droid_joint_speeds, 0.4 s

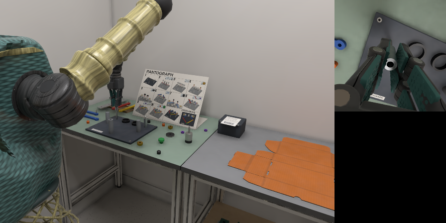R joints 126 14 45 105 -57 -53 65, 690 24 109, 0 0 -100, 0 -100 0, 13. Torso joints 566. Base. Camera -446 -786 563, 86 37 -34, 41 -91 3

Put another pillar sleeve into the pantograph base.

[0.00, -0.01, -0.01, 0.00, 0.00, 0.01, 0.00, 1.00, -0.005, 0.000, 0.000, 0.000]
